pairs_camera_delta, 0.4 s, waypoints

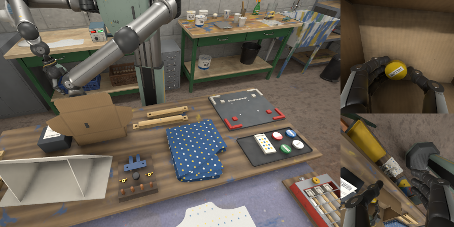R -597 -148 965, 18 73 66, 28 -68 68, 62, tips 0 -41 145, 23 39 147, 0 39 147, -23 39 147. L -399 109 883, 2 75 67, 97 -18 17, 47, tips 0 31 145, 23 -25 145, 0 -34 147, -23 -25 146. Base. Camera 717, -1 -71 -71

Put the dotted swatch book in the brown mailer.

R: position x=+0 y=+0 z=+0 rotation rx=+0.4 ry=+0.3 rz=+0.6 grip=-1 thumb thumb_x=+0 thumb_y=+0 thumb_z=+0 index index_x=+0 index_y=+0 index_z=+0 middle middle_x=+0 middle_y=+0 middle_z=+0 ring ring_x=+0 ring_y=+0 ring_z=+0 | L: position x=+0 y=+0 z=+0 rotation rx=+0.2 ry=+0.1 rz=-0.2 grip=+17 thumb thumb_x=+0 thumb_y=+10 thumb_z=+0 index index_x=+0 index_y=-13 index_z=+1 middle middle_x=+0 middle_y=-7 middle_z=-1 ring ring_x=+0 ring_y=-14 ring_z=+1 | base forward=+0 left=+0 turn_left=+0.0
